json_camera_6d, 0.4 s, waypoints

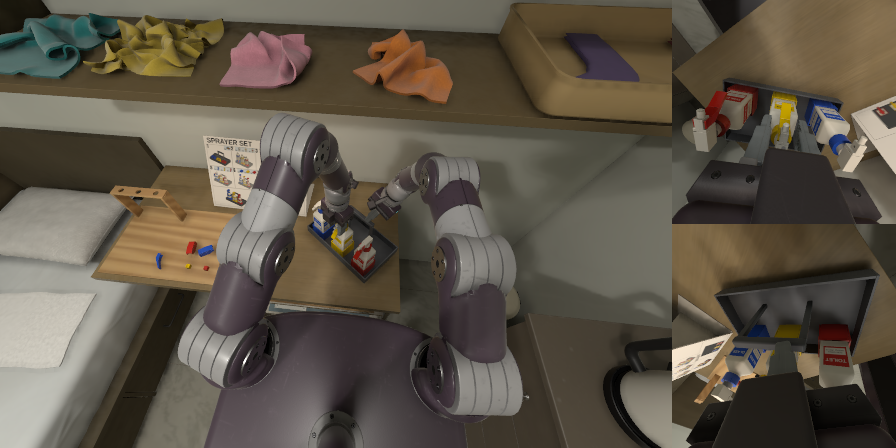R 122 -22 917, -39 47 79, 64 76 -12, 0. L 2 10 845, -1 56 83, -70 -60 39, 35. Base. Camera 916, 0 -55 -84
{"right": {"position": [0.122, -0.022, 0.917], "rotation": [0.657, -0.462, 0.596, 0.644, 0.755, -0.125], "gripper": 0.000}, "left": {"position": [0.002, 0.010, 0.845], "rotation": [-0.718, 0.572, -0.397, -0.696, -0.600, 0.393], "gripper": 0.035}, "base": [0.000, 0.000, 0.000]}

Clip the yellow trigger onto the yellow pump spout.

{"right": {"position": [0.122, -0.036, 0.896], "rotation": [0.691, -0.420, 0.588, 0.610, 0.775, -0.164], "gripper": 0.000}, "left": {"position": [-0.014, -0.008, 0.808], "rotation": [-0.834, 0.450, -0.318, -0.551, -0.693, 0.465], "gripper": 0.035}, "base": [0.000, 0.000, 0.000]}
